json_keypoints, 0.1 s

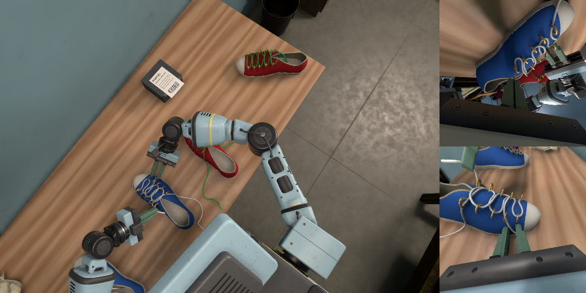R 599 -130 36, -12 81 -57, 96 24 14, 14. L 506 -28 115, -26 -74 -63, 63 -62 46, 1. Base. Camera 350 -181 1175, 10 -16 -98, -80 -60 1
{"right": {"points": [612.7, -227.8, 104.7, 582.3, -134.3, 33.7, 615.2, -126.1, 38.7]}, "left": {"points": [536.4, 60.7, 190.2, 512.3, -34.2, 119.9, 498.9, -21.1, 110.1]}, "base": [0.0, 0.0, 0.000]}

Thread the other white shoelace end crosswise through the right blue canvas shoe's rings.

{"right": {"points": [612.7, -227.6, 104.2, 589.1, -132.6, 33.9, 608.7, -127.8, 36.9]}, "left": {"points": [536.4, 60.9, 190.4, 512.0, -33.6, 119.9, 499.3, -21.2, 110.5]}, "base": [0.0, 0.1, 0.000]}
